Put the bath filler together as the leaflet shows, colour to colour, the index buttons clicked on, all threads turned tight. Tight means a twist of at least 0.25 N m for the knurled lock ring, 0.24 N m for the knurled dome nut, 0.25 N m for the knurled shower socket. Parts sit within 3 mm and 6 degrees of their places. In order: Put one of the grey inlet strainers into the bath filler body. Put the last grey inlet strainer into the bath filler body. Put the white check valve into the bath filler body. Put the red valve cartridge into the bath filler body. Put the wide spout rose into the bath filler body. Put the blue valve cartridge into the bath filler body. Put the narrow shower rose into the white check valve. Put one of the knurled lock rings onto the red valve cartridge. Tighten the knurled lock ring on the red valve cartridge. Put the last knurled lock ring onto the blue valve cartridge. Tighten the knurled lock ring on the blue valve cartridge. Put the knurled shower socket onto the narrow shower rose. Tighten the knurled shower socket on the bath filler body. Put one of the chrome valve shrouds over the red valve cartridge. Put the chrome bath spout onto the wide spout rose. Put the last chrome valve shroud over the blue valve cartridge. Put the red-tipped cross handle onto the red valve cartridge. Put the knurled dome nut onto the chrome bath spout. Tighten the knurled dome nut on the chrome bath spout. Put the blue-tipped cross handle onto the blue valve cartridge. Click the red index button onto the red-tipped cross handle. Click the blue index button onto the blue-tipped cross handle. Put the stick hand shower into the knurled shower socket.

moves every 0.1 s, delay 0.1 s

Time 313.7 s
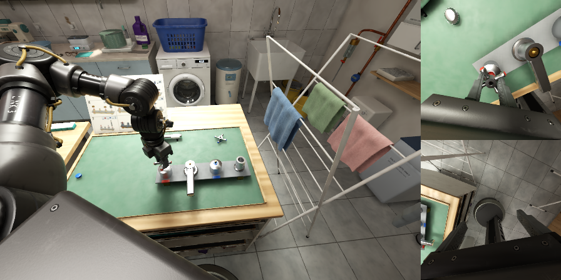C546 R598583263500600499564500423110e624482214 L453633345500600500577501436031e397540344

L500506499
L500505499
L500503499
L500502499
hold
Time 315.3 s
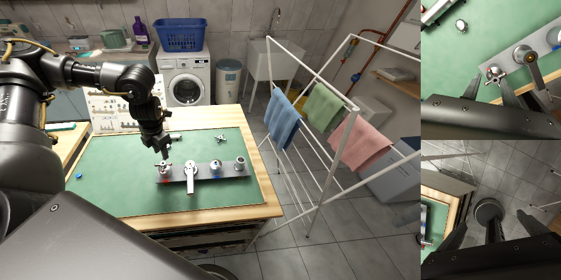C546 R598584263500600500564500423110e624482214 L452625351500600500577500436042e396537342

L497512532
L497519530
L496527530
L496532530
L497531526
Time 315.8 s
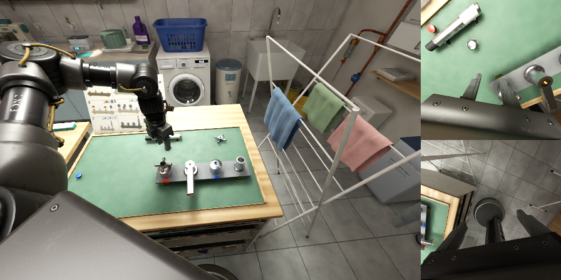C546 R598584263500600500564500423110e624482214 L450633369500600499577500436042e400541345

L498527522
L498521516
L499514510
L500507505
L500502501
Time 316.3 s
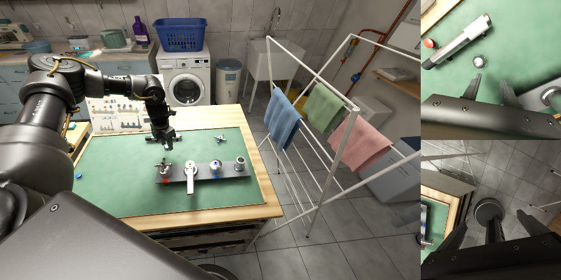C546 R598584263500600499564500423110e624482214 L449646379500600500577500436042e405548348

hold
hold
hold
L499500500
R500500499 L497500499 B500500497
R501500497500501500500 L494500498500499500500 B500500492
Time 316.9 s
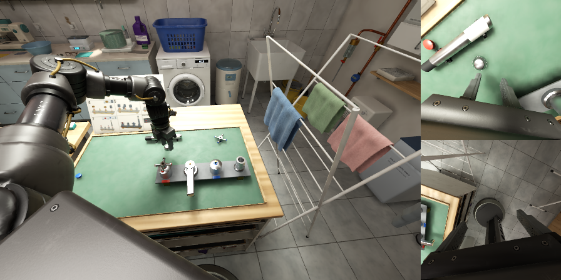C546 R598584263500600499564500423110e624482214 L449646379500600500577500436042e405548348

R502500494 L493500497 B500500487
R503500493500502500500e498498492 L492500497500498500500 B500500484
R504499494 L490499496500498500500e492496496 B500500482
R472472527513486499500e463470492 L487499496500498500500 B500500482
R499498497499501500500e500500499 L486500496500497500500 B500500484
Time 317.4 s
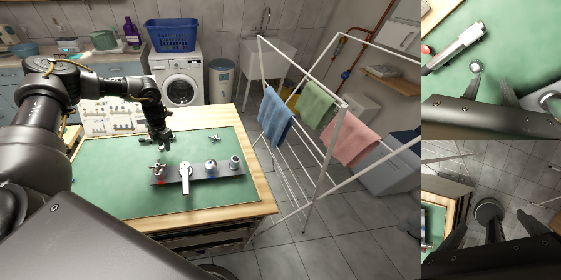C546 R599583261500600499562500422110e623482211 L445646378500600500578500438042e401548347

R494497502501499499500e497499500 L482501495500497499500 B500500488
R512515490495505501500e516514504 L485501495500497500500 B500500494
R513512492494505500500 L491498496500498500500
R507509497496503501500 L491500496
R499500505500499500500 L493500497500499500500
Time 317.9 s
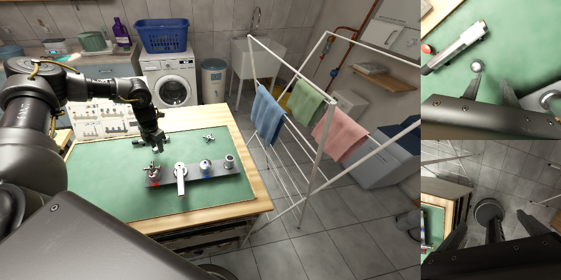C546 R598583261500600500563500422110e623482212 L437646376500600500581500442042e395548343

R496500503500499500500e503503504 L492501498
Re503503502 L496500499500499500500
R500500500
hold
hold
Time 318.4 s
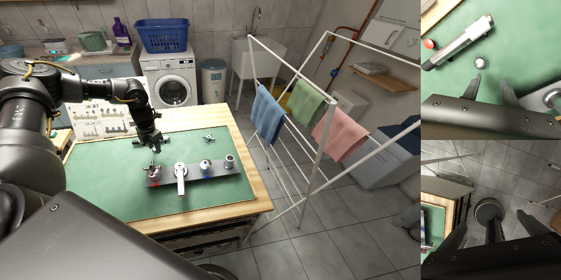C546 R598583263500600500564500423110e624482214 L435646375500600500582500443042e393548342

hold
hold
L494503510500497500516
L491505519500495500500
L492506520500495500500
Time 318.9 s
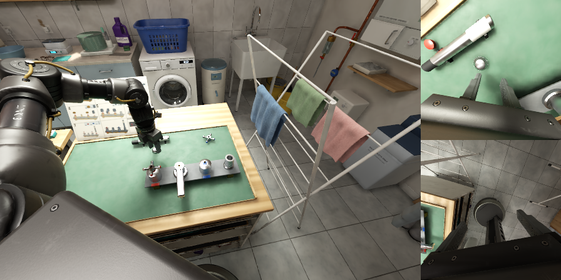C546 R598583263500600500564500423110e624482214 L434647377500600500583500444046e394548343

L494507515500497500500
L496505508
hold
hold
hold
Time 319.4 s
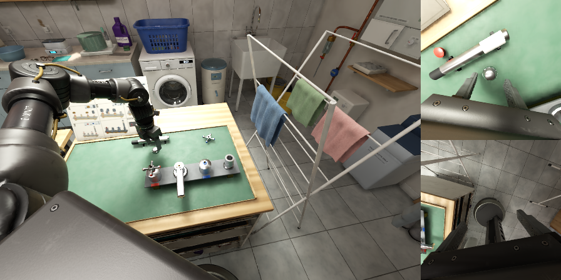C546 R598583263500600499564500423110e623482214 L431649383500600499586500449058e396550344

L500499500
hold
hold
hold
L499508501
L499515501
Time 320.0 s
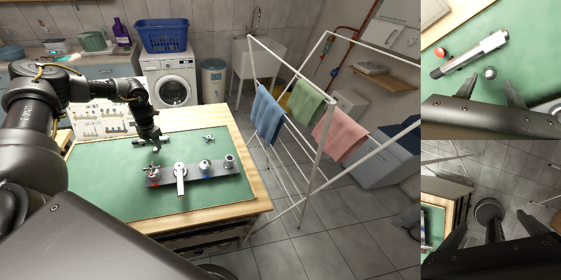C546 R598583263500600499564500423110e623482214 L431649383500600500586500448058e396550344

L499518501
L500516501
L500512501
L500508500
hold
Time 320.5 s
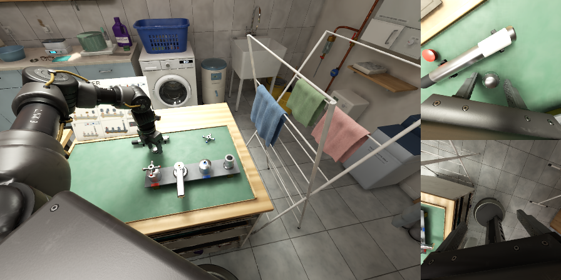C546 R598583263500600499564500423110e623482214 L431658383500600500586500448058e398554345

hold
L500500500500499500460
L500500500500499500460
L500500500500500500460
L500500499500500500460
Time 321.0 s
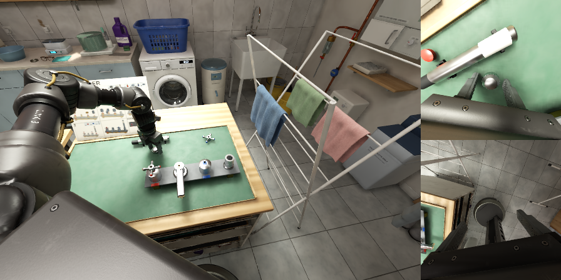C546 R598583263500600499564500423110e623482214 L431658383500600500586500449047e398554345

L500500499500500500461
hold
L500500500
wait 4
L501489499
L503478497500499500500
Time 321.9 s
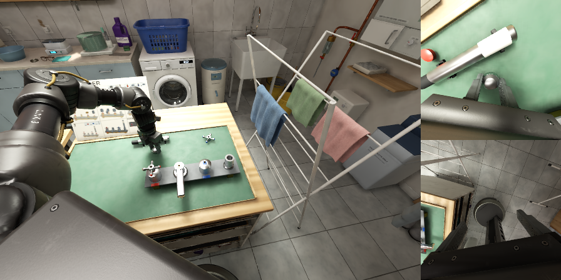C546 R598583263500600499564500423110e623482214 L431658383500600500586500449035e398554345

L508473492500496500500
L513475486500492500500
L519475480500488500500
L523475476500485500500e500486499
L526476474500483500500
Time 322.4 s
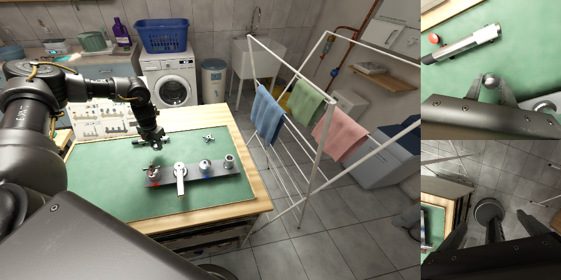C546 R598583263500600499564500423110e623482214 L438645377500600500592500462035e395549343

L526477474500482500500
L526478473499482500500
L526479472499482500500
L527480473499482499500e514483505
L527482474500482499500e518481506
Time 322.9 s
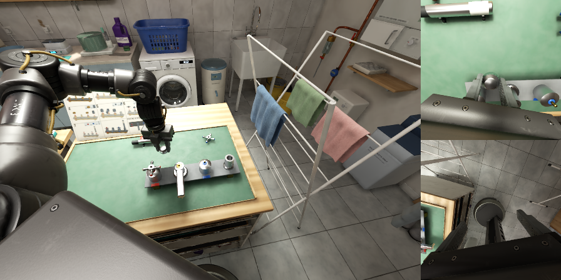C546 R598584263500600499564500423110e624482214 L451633362500600501600500493035e397543344

L526487474500482500500e519486507
L524493474499483500500e521494508
L522499477499485500500e520498508
L520504480499488500500e520499508
L515507484500491500500e517503507
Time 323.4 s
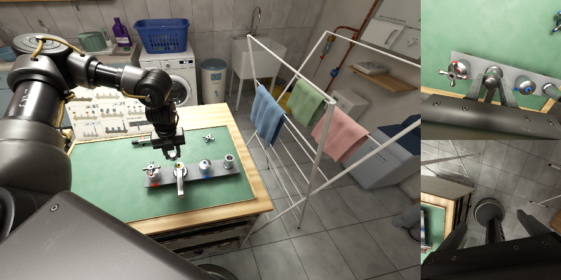C546 R598583263500600499564500423110e623482214 L464628349500600500597500523035e407537348

L511506488500494500500e511504506
L506504493e507502503
hold
hold
L500499500
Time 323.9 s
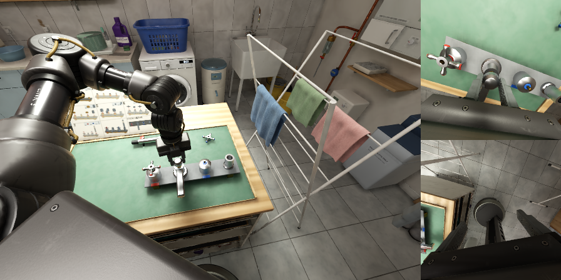C546 R598583263500600499564500423110e623482214 L468631345500600500595500530035e413538350

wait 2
L500501501
L500503501
L500504501
L500504501
L500503500
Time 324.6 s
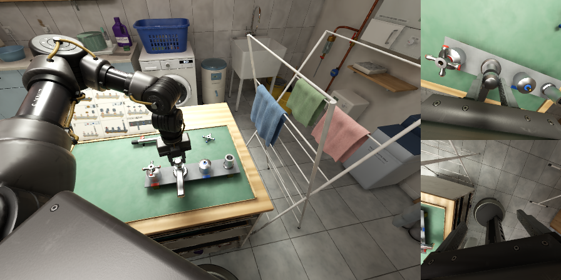C546 R598583263500600499564500423110e623482213 L468632345500600500595500530035e413538350

L500503500
L500503500
L499503500
L499503500
L500503500
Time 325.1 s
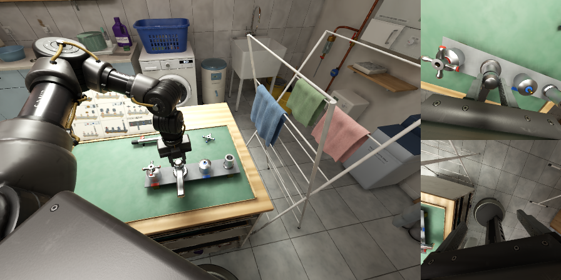C546 R598583263500600499564500423110e623482214 L468634345500600500595500530035e413540351

L500502500
hold
hold
L500501500500521500500
L500500500500542500500
L500500500500551500500e502498500
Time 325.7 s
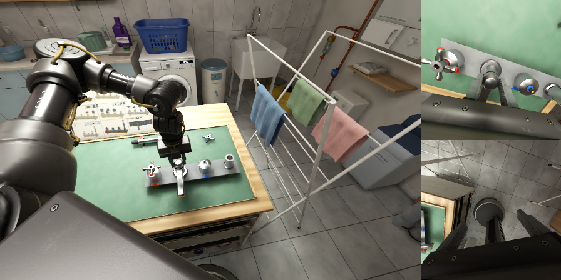C546 R598583263500600500564500423110e623482214 L468634346500600500598500519035e413540351

L500500500500552500500
L500500500500552500500
L500500500500552500500e502498500
L500500500500552500500
L500500500500552500500
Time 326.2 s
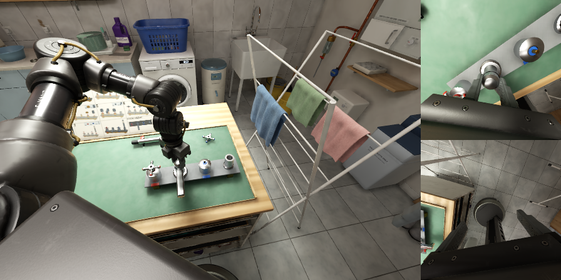C546 R598583263500600500564500423110e623482214 L468634345500600500573500431035e414540351

L499500500500552500500e500498500
L499500500500552500500
L499500500500552500500
L499500500500552500500e500499500
L499500500500552500500
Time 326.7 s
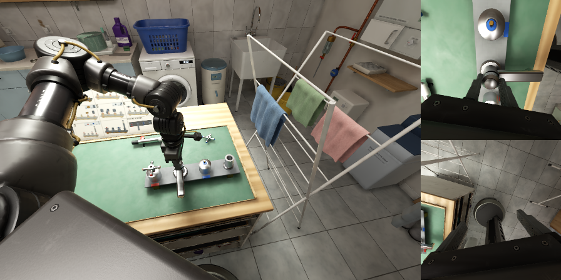C546 R598584263500600500564500423110e623482214 L468635345500600500486500401035e414539351

L499500500500552500500e501496500
L499500500500552500500
L499500500500552500500
L499500500500552500500
L499500500500549500500e501496499
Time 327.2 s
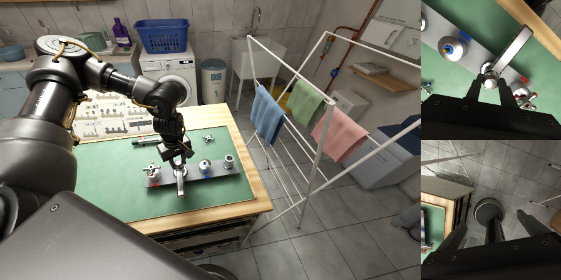C546 R598584263500600499564500423110e623482214 L468635345500600500411500454035e414539351

L499500501500531500500
hold
L499500501500502500500
hold
hold
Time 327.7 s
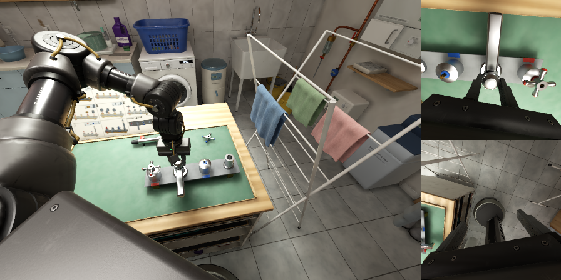C546 R598583263500600500564500423110e623482213 L468634345500600500400500499035e414537351

L500500500500500500500
hold
hold
hold
L500500500500500500510
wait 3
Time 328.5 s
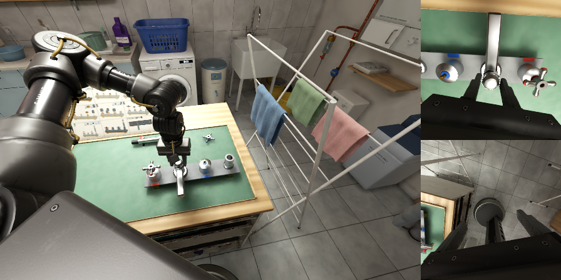C546 R598583263500600499564500423110e623482213 L468634345500600500400500500045e414537351

L500500500500498500500
L500500500500480500500
L500500500500458500500
L500500501500446500500
L500500500500444500500e499500500
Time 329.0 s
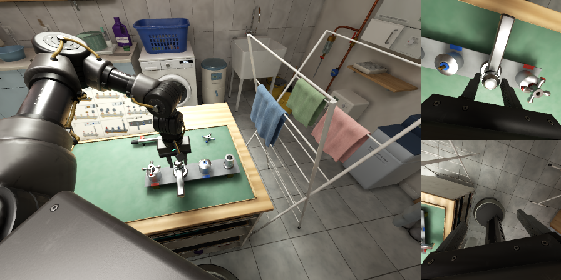C546 R598583263500600499564500423110e623482213 L468634345500600500404500471045e414538351

L500500500500444500500
L500500500500444500500
L500500500500443500500e499501500
L500500500500443500500
L500500500500443500500
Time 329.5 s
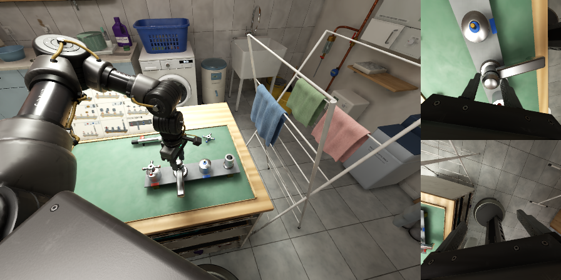C546 R598583263500600499564500423110e623482213 L468634345500600500476500403045e414538351

L500500500500443500500e499501500
L500500500500443500500
L500500500501443500500
L499500500500443500500e501501499
L500500500500443500500
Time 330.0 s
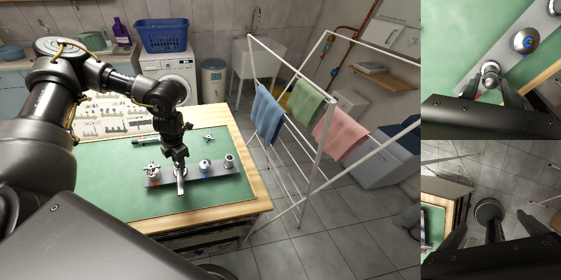C546 R598583263500600500564500423110e623482213 L468634345500600500572500431045e413540351

L500499500500443500500
L500499499500444500500
L500500499500443500500e500500501
L500501500500443500500
L500501500500443500500
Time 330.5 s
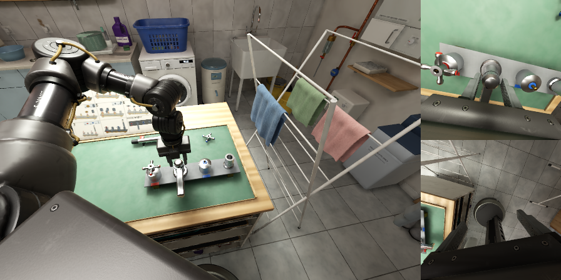C546 R598583263500600499564500423110e623482213 L468634345500600500596500528045e413540351

L500501500500443500500e500501500
L500499500500443500500
L500499500500444500500
L500499499500444500500
L500500500500443500500e501499500
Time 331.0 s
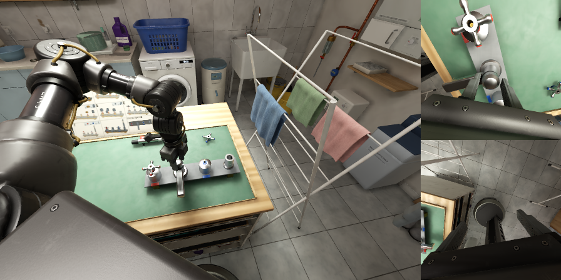C546 R598583263500600499564500423110e623482213 L468634345500600500525500597045e413541351

L500500500500443500500
L500500500500444499500
L500500500500443499500
L500500500500445500500e499500501
L500500500499462500500
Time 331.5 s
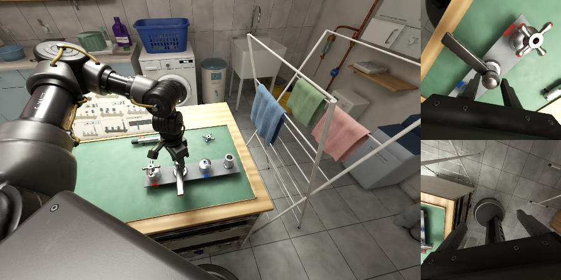C546 R598583263500600499564500423110e623482213 L468634345500600501429500570045e412542351

L500500500500484500500
hold
L500499500500500500460
L500500499500500500460
L500500499500500500460
